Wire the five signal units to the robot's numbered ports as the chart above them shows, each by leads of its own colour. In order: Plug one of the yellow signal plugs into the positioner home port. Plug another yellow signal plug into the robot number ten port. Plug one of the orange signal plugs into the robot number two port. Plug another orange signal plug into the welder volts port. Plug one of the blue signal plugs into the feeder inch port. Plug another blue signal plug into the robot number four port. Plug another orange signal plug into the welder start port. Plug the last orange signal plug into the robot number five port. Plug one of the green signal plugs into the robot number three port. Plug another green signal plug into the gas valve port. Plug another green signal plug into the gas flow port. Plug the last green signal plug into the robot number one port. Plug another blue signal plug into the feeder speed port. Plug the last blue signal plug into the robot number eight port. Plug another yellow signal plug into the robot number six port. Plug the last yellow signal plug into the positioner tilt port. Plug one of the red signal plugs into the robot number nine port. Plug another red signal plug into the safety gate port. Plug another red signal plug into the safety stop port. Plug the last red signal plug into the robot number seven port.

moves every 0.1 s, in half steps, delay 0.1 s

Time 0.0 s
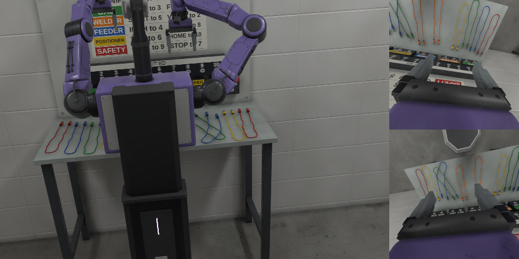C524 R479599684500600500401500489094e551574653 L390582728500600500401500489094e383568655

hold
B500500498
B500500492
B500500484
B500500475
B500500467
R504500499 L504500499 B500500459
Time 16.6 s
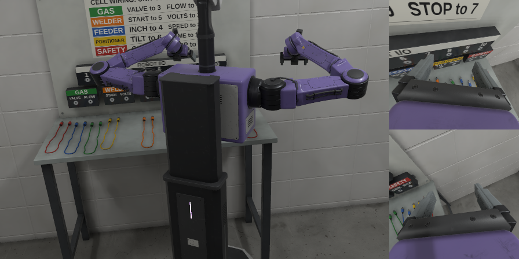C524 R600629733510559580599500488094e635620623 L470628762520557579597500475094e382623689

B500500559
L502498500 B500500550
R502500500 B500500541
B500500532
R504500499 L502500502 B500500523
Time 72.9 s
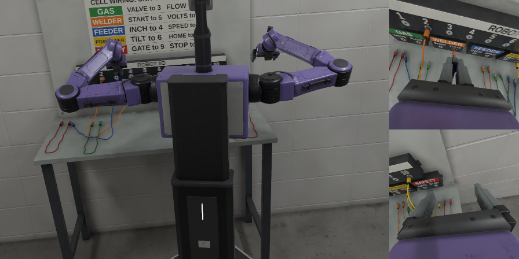C524 R573629752492559581600500509094e632620649 L400638743491571570599500512015e369627635

L570570540
L569584546
L569600552500502500500
L568610559
L566618561
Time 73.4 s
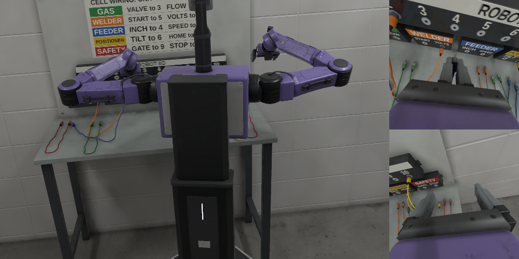C524 R573629752492559581600500509094e632620649 L414654753492571570599500512015e368625648

L564618561502502498500
L556610559
L543596557
L528576552
L513556546
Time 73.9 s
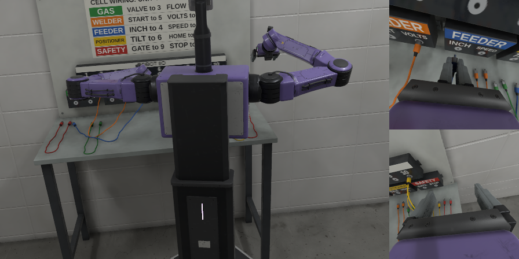C524 R573629752492559581600500509094e632620649 L424675764493571570599499511015e371626665

L504534532
hold
hold
L500500502
hold
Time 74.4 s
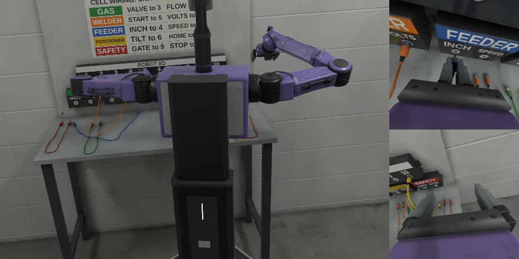C524 R573629752492559581600500509094e632620649 L425679768493571570599499511015e372627669

hold
hold
hold
L499500504496500501500
L498500509494498501500
L499500514
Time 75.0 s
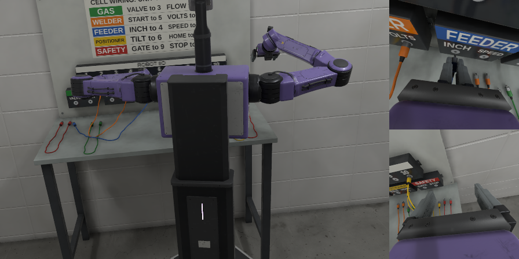C524 R573629752492559581600500509094e632620649 L425679769493572569599500511015e372627670

L497500517
L498500521
L496500523
L496500525
L497500527
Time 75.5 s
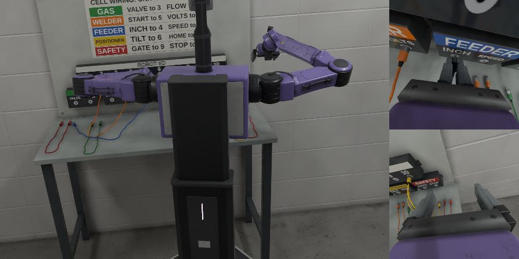C524 R573629752492559581600500509094e632620649 L424679772492573568599500512015e373627673

L496500525
L496500521
L497500505
L499500496
L499500494
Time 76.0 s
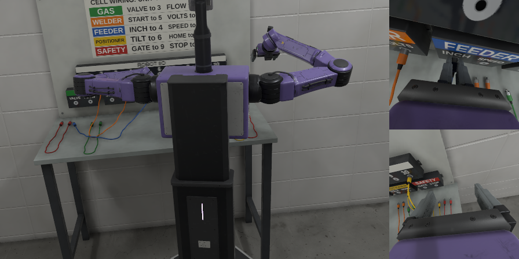C524 R573629752492559581600500509094e632620649 L424679773492573567599500511015e374627674

hold
hold
L499500496
hold
R498500500
hold
